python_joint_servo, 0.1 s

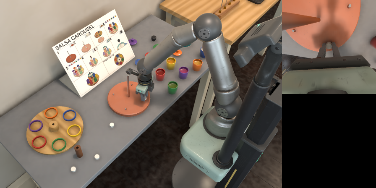R joints -5 21 14 126 -9 34 8, 420 121 41, 0 0 -100, 30 -95 0, 20. Torso joints 468. Base. Camera -180 816 1203, 42 -47 -78, -74 -67 0
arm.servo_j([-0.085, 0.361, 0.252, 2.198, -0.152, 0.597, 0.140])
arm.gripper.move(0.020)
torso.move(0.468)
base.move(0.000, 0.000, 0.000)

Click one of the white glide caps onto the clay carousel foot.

arm.servo_j([-0.089, 0.375, 0.247, 2.200, -0.158, 0.582, 0.146])
arm.gripper.move(0.000)
